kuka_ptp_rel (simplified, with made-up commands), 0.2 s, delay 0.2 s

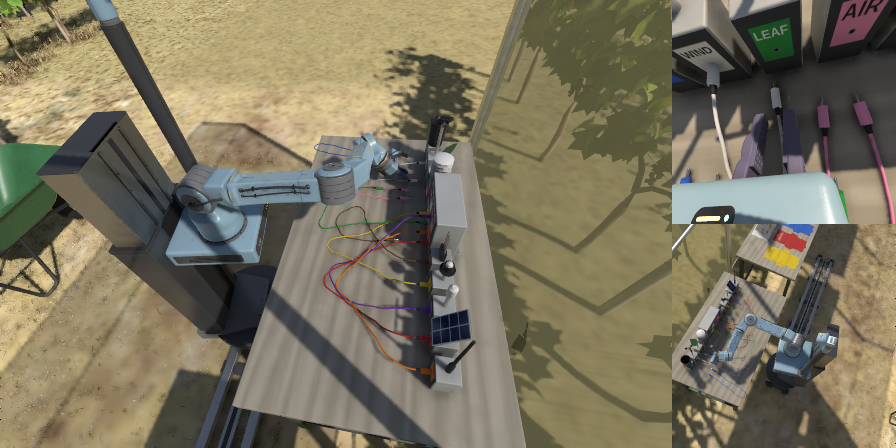R joints 14 81 71 95 71 -90 131, 708 208 38, 77 -12 -63, -16 -99 0, 19. Torso joints 520. Camera 492 -643 812, -4 63 -77, 100 0 -6

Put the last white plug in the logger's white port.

PTP_REL {A1 -0.74, A2 1.13, A3 -0.47, A4 -3.29, A5 -1.34, A6 2.35, A7 -2.26}
